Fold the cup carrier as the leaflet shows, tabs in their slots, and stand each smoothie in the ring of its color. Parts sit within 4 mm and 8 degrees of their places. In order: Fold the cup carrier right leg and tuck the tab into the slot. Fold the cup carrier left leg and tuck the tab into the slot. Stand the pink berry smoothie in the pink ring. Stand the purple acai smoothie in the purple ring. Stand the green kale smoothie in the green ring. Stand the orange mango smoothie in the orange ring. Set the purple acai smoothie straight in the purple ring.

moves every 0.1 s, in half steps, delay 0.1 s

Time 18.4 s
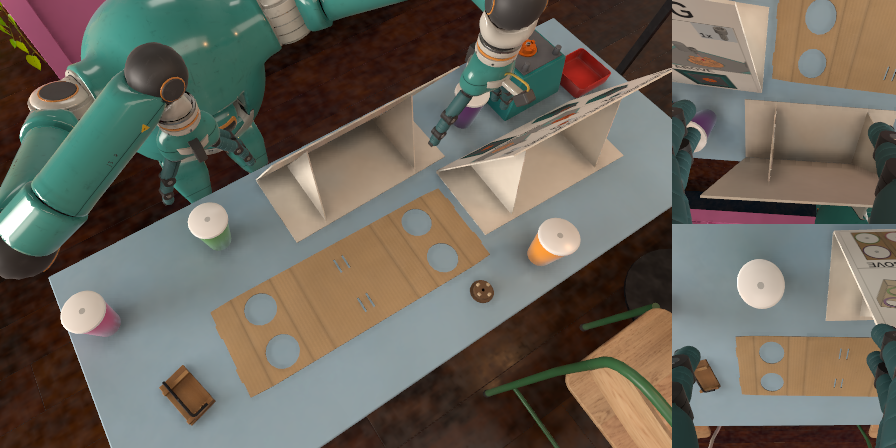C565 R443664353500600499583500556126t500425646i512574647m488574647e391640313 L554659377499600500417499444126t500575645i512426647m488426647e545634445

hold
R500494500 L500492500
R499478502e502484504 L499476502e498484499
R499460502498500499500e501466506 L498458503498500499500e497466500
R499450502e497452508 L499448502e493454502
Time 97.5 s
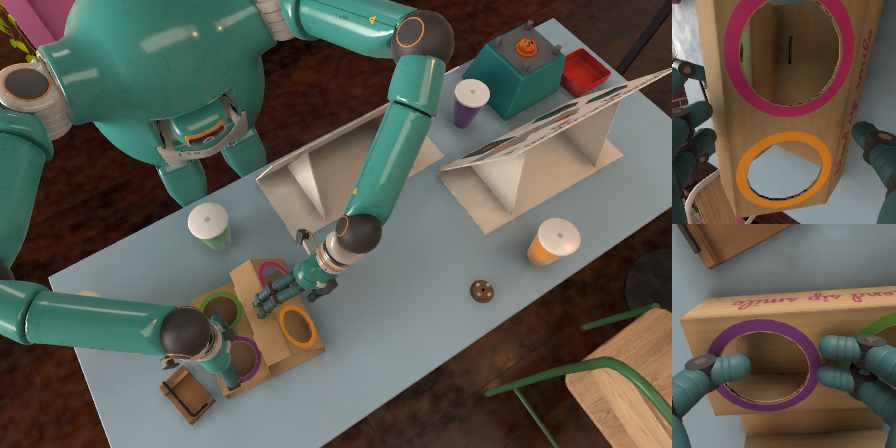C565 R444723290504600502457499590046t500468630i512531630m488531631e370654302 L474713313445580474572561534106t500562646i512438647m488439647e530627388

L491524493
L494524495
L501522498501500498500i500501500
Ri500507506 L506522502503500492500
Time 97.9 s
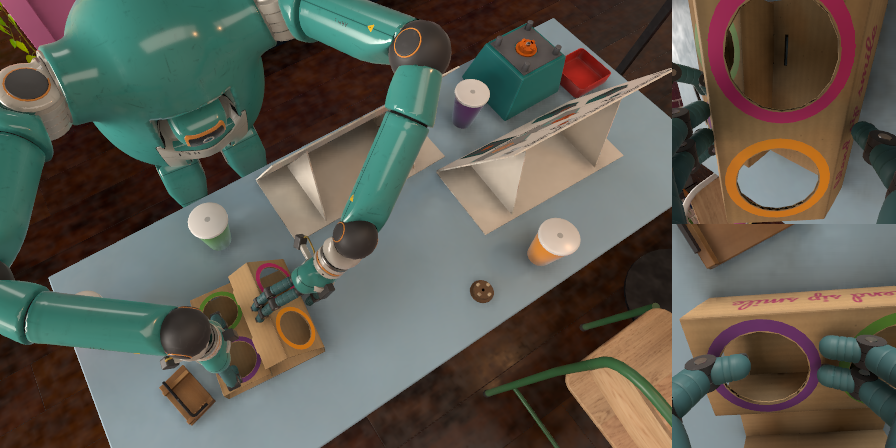C565 R444724290504600502457499590046t500468630i512531630m488531631e370654302 L473717312446580474572560534108t500562646i512437646m488437646e529630386

L508520503507500488500i500503501m500503501
L508518503510500480500i500504501
L506520502512500474500i500505501m500504501
L504520501512500474500m500505501
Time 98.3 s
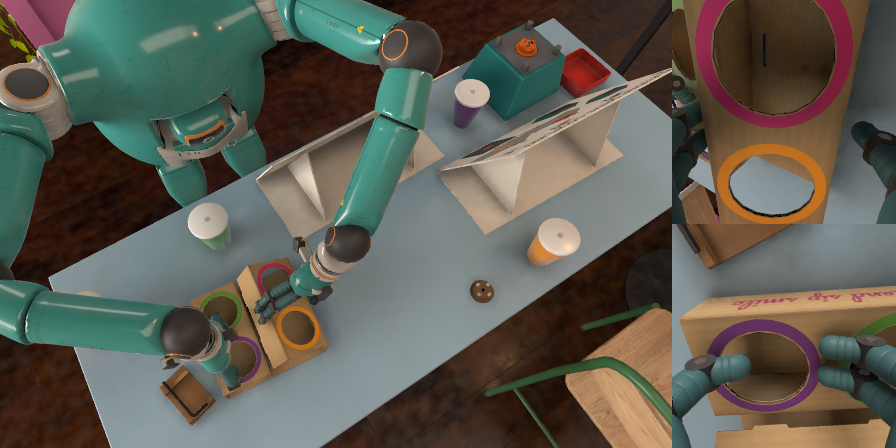C565 R444724290504600502457499590046t500468630i512531630m488531631e370654302 L474721313455587478578550537108t500562646i512436646m488436646e525627383

L507518501513500477500i500506501m500506501
L506512502509500485500i500507501
L503506500m500506501
Lm500506501
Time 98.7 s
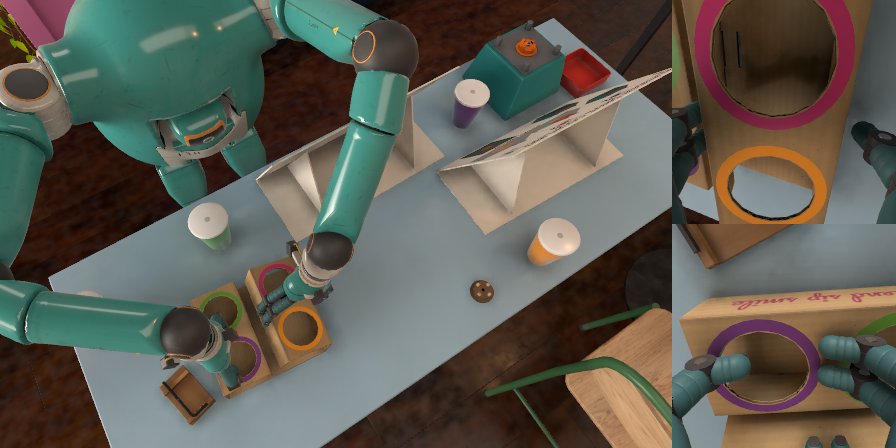C565 R444724290504600502457499590046t500468630i512531630m488531631e370654302 L475724313467593484584536540107t500562646i512438646m488438646e515622377

Li500506502m500506501
L503502500
hold
Li500505501
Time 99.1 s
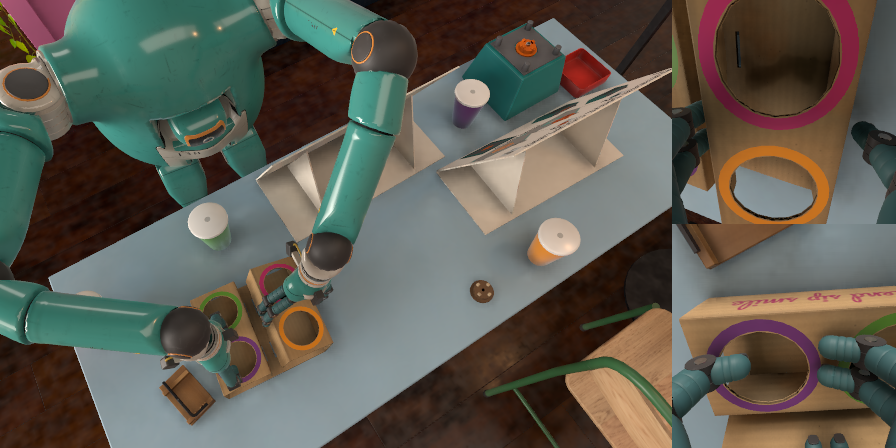C565 R444724290504600502457499590046t500468630i512531630m488531631e370654302 L475724313468593484584536540105t500562646i512439647m488439647e515622377

hold
Lt500496500i500501500m500502500
L501502498i500499500m500501500
L500500497t500496500m500501500
L498500496501500498500t500497500i500499500m500501500
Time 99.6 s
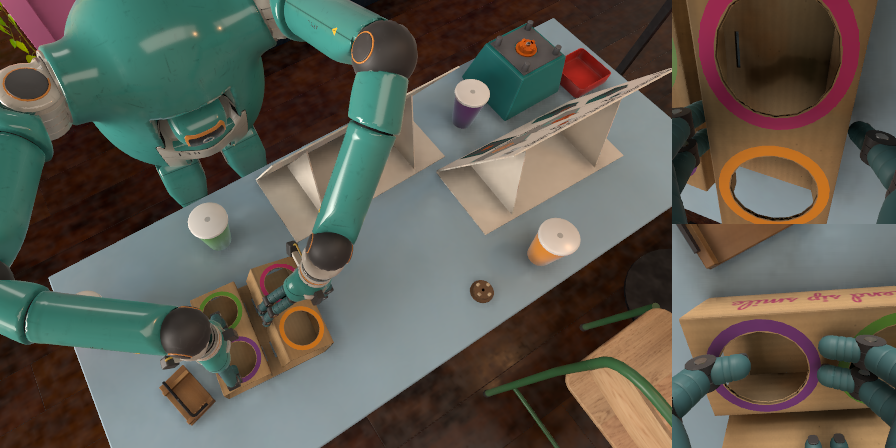C565 R444724290504600502457499590046t500468630i512531630m488531631e370654302 L475724313468593484584536540103t500559646i512438647m488439646e515622377

L495500496m500501500
L495500496t500498500
L495500496t500501500i500501500m500503501
L495500496501500498500t500497501i500505501m500507501
